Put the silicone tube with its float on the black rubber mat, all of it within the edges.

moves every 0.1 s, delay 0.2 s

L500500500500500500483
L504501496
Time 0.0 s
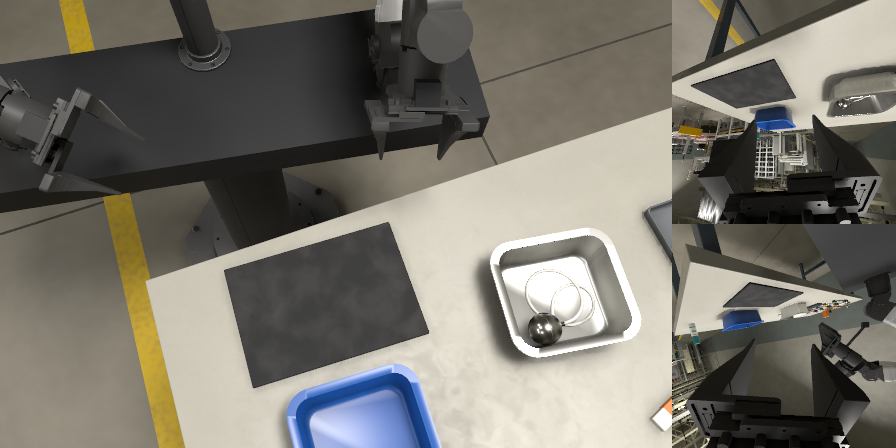C568 R424678344588539472541469586075 L515679348499571429600507506075

L510501490500501500500
L518501481500502500500
L526500471499503500500
L533499463499503500500
L537499458499503500500
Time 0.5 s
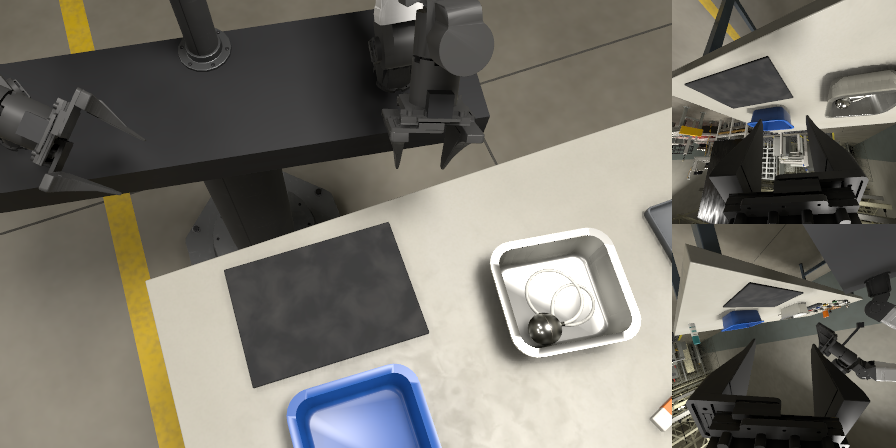C568 R424678344588539472541469586075 L521680343498571430600507504058

L539500457499503500500
L540501457500504500500
L540505457
L539512458500503500500
L538519460
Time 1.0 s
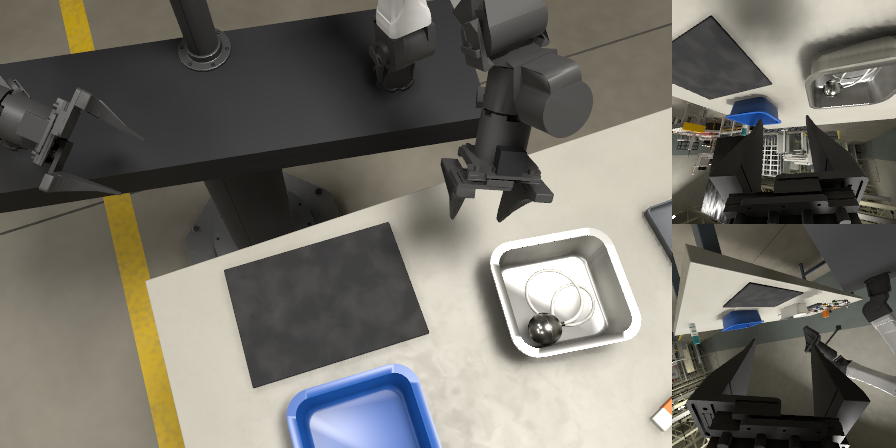C568 R424678344588539472541469586075 L540680323495571430600507500058

L537525461
L534526463
L531525466
L525520473
L518514480
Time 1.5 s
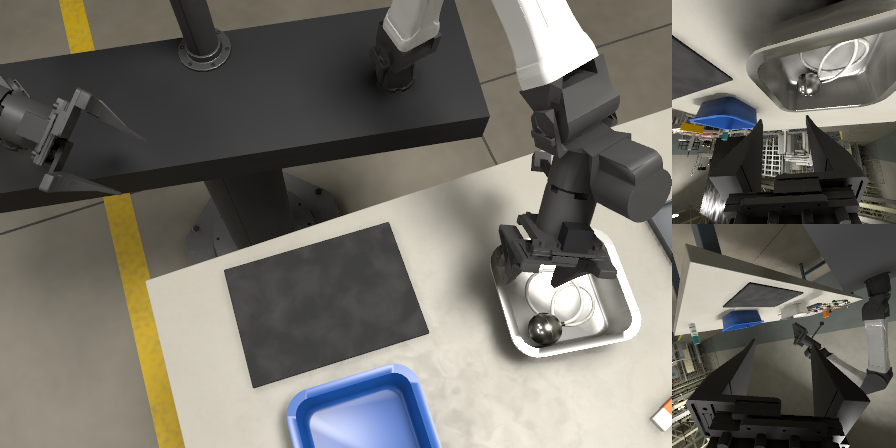C568 R424678344588539472541469586075 L558691306494571430600507498058

L511508488
L507504492
L504502495
hold
hold
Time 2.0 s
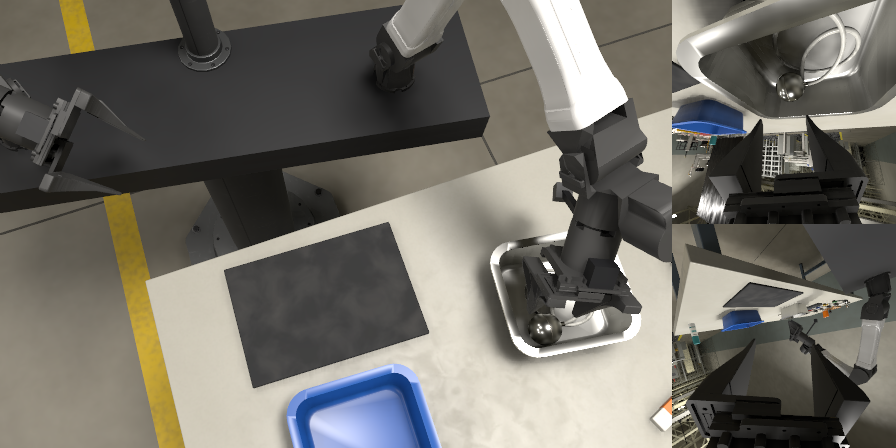C568 R424678344588539472541469586075 L563695300494571430600507499058

L501501498
L502506496503500500500
L503513493506499499500
L505523492509498498500
L505530493510498498500
L504531496508499499500
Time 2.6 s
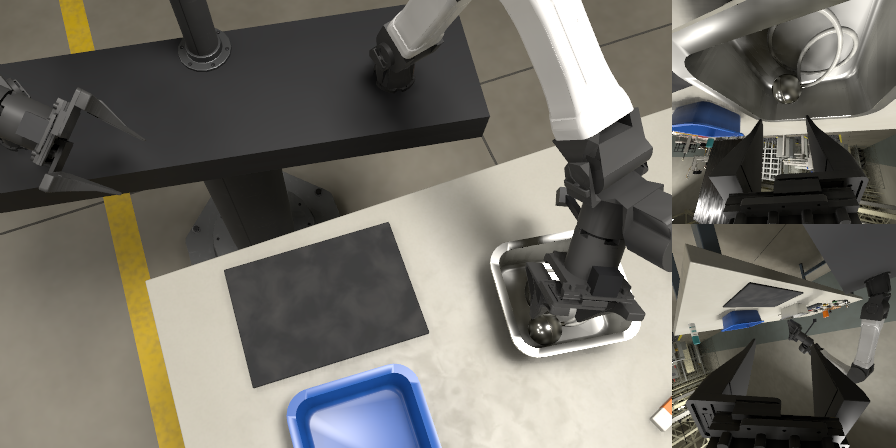C568 R424678344588539472541469586075 L564698298495574433600506500058

L502528498
L500521500
L501514500
L501509500
L501506499
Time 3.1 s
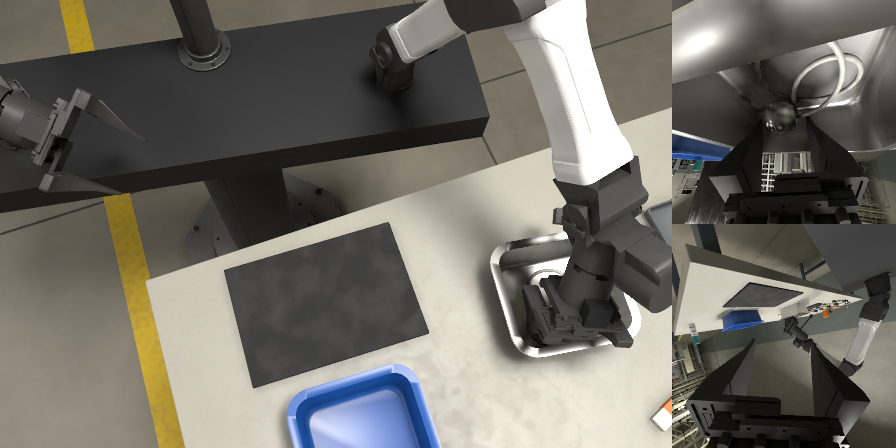C568 R424678344588539472541469586075 L566710297496580440600506501058

hold
hold
hold
L500503500500500499482
L499504500
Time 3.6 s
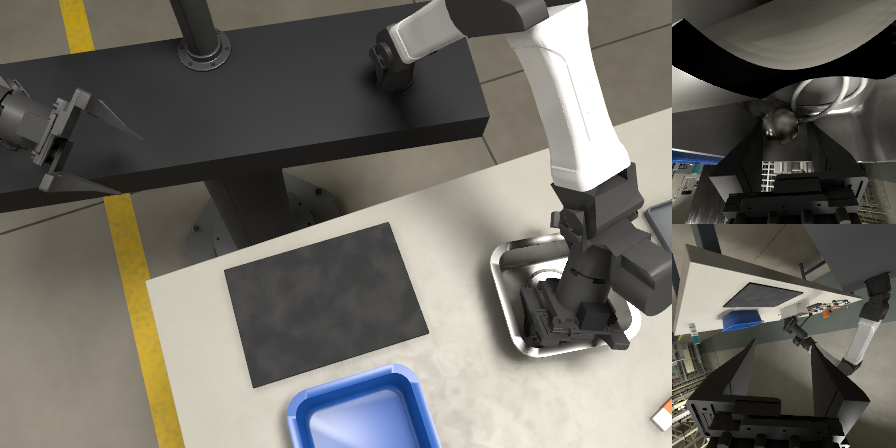C568 R424678344588539472541469586075 L566712297496580440600506501058

hold
L499503501501500500500
hold
L500501501501500500495
L500494501
L500485502
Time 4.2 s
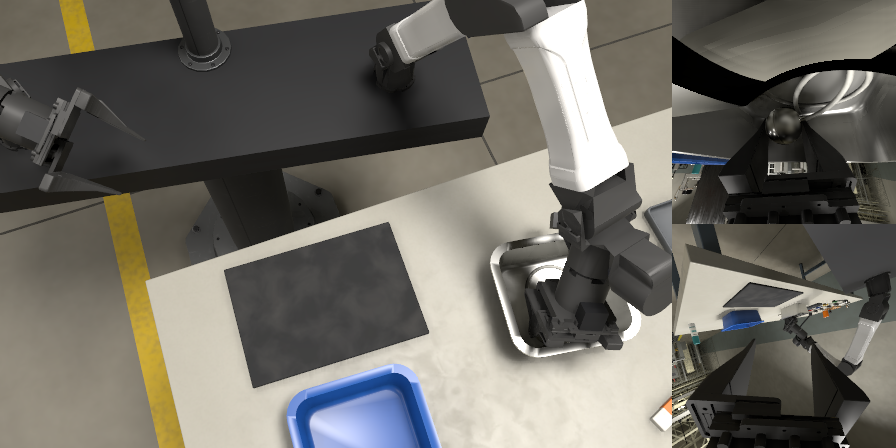C568 R424678344588539472541469586075 L565712296496579439600505501044

L499472502
L498461503500499499500
L497453505498496498500
L494448507496493498500
L492445509494491497500
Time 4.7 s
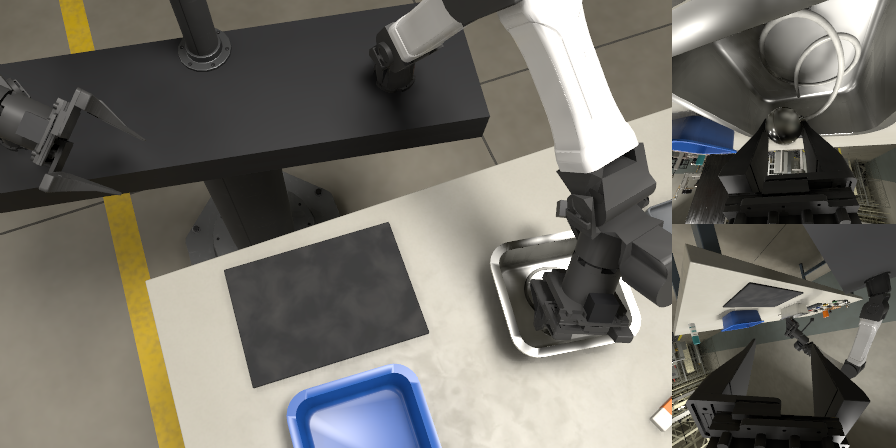C568 R424678344588539472541469586075 L565701297497580439600505502044

L491445510494489497500
L491448511494489497500
L491453511495490498500
L493463509496492498500
L496474507497494498500
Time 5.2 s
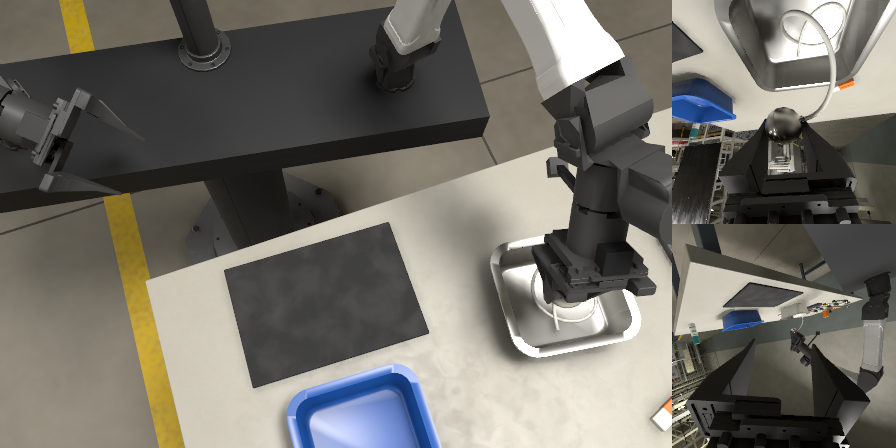C568 R424678344588539472541469586075 L561674302511573433598501518044

L498485504498497499500
L499492502
hold
hold
hold
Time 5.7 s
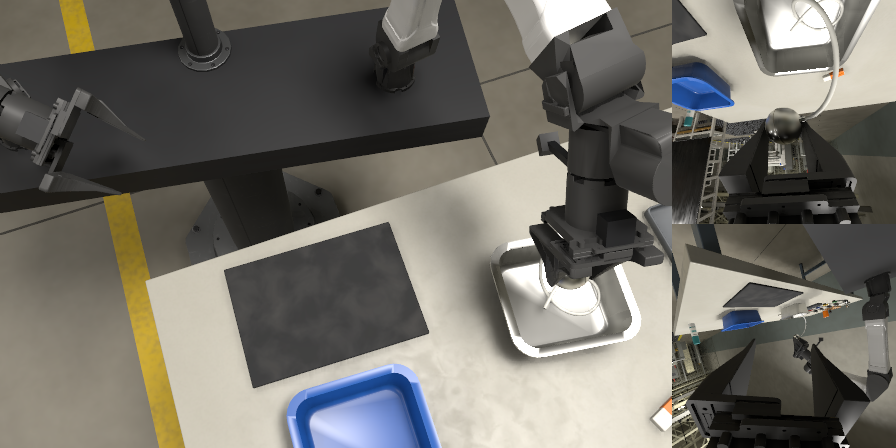C568 R424678344588539472541469586075 L559668303516571431598500522044

L500490501499500500500
L500480502498500500500
L500466503496502500500
L500455504495503500500
L501446505495503499500
L501441506494504499500
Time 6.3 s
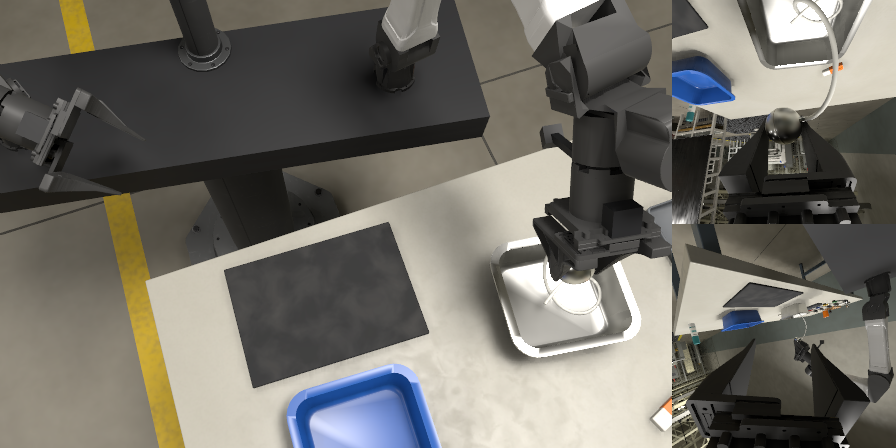C568 R424678344588539472541469586075 L560659304515569429598500521044

L500439507494504499500
L497441506494504499500
L491442505495504499500
L482445503495504499500
L468454500496505500500
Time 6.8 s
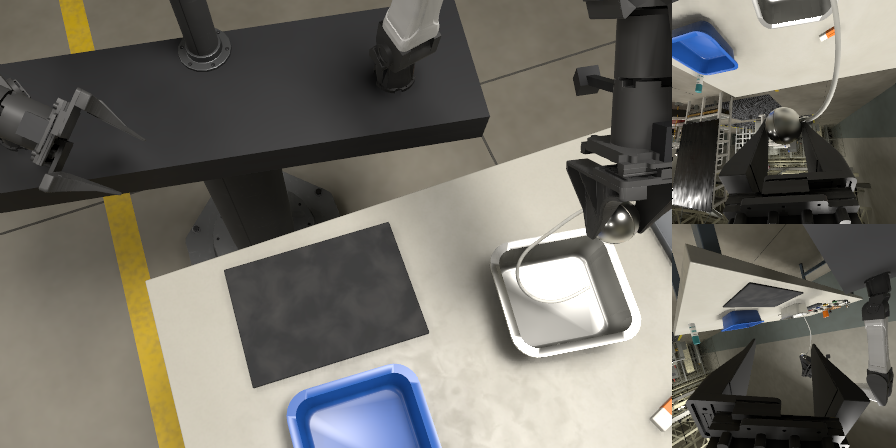C568 R424678344588539472541469586075 L560634306513562422599500517044

L455467498498506501500
L447482496500506501500
L443492494501505500500
L440499492501505500500
L439500493500506500500
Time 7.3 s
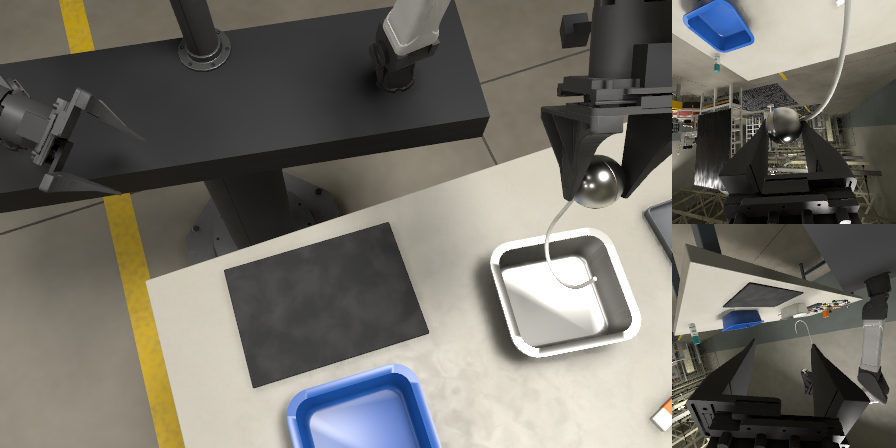C568 R424678344588539472541469586075 L544614305507557418600500508044

L439501493500506500500
L440503493499506500500
L441506492500505500500
L442509491502504499500
L447511492503504499500
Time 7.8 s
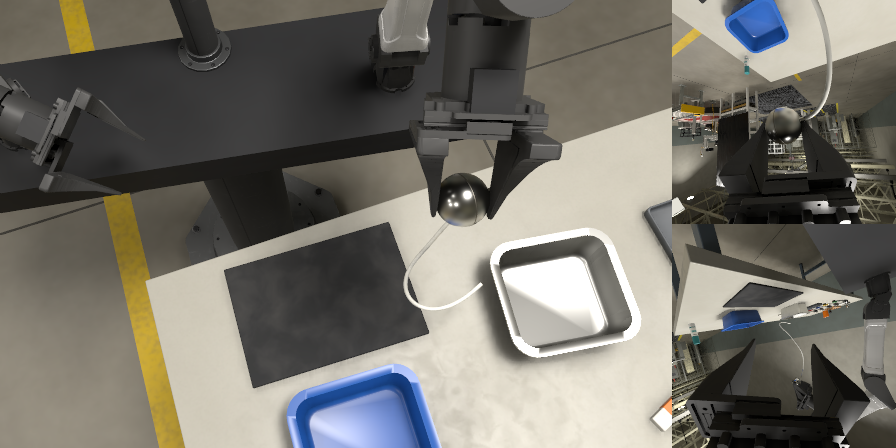C568 R424678344588539472541469586075 L516615301498558419600500498044

L453513494504503499500
L461516496504503500500
L466517496504502500500
L472515497503502499500
L476511497503501499500
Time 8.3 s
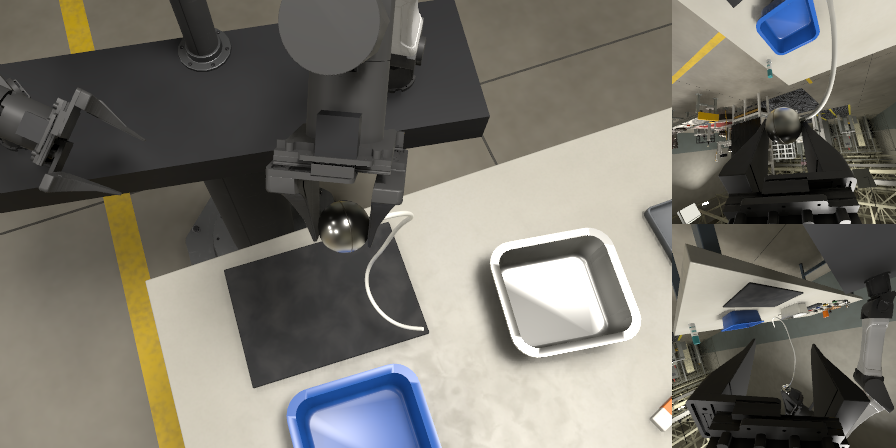C568 R424678344588539472541469586075 L490622297493563422600500491044

L482507497
L487506497501500500500
L493504499
hold
hold
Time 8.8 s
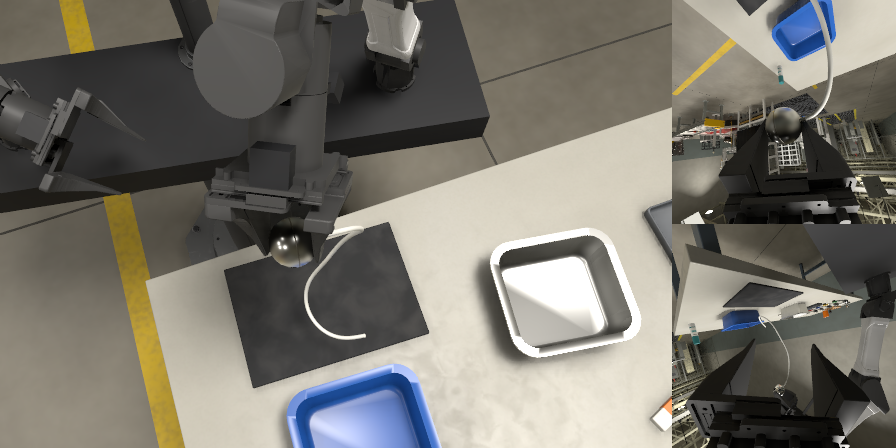C568 R424678344588539472541469586075 L481626295492566425599500489044

hold
hold
hold
hold
hold
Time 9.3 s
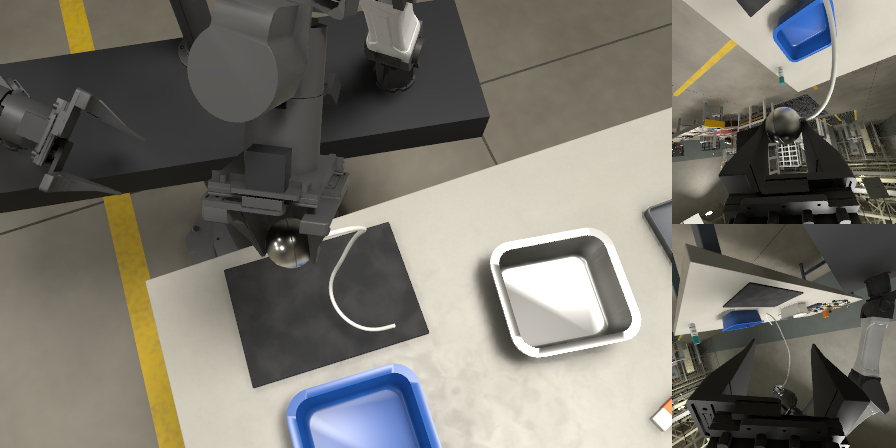C568 R424678344588539472541469586075 L480626296492566425599500489044

hold
hold
hold
hold
hold
